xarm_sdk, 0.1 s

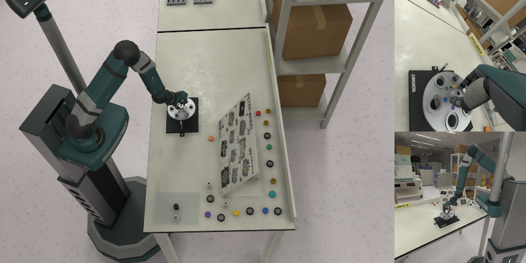R 261 437 989, 0 0 -100, 45 89 0, 8, tips 16 31 124, 15 63 125, 7 45 62. Base. Camera 857 -521 2565, -25 46 -85, 92 39 -6
arm.set_servo_cartesian([261.4, 437.0, 989.2, -179.9, 0.0, 153.4])
arm.set_gripper_position(73)
arm.move_thumb(16.1, 30.7, 123.8)
arm.move_index(15.2, 63.0, 124.9)
arm.move_middle(6.6, 44.8, 62.4)
base.move(0.0, 0.0, 0.0)

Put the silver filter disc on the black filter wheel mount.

arm.set_servo_cartesian([260.5, 438.4, 986.0, -180.0, 0.0, 153.4])
arm.set_gripper_position(0)
arm.move_thumb(17.8, 45.7, 119.3)
arm.move_index(17.8, 48.2, 120.0)
arm.move_middle(6.6, 44.4, 63.2)
base.move(-0.1, 0.0, 0.0)
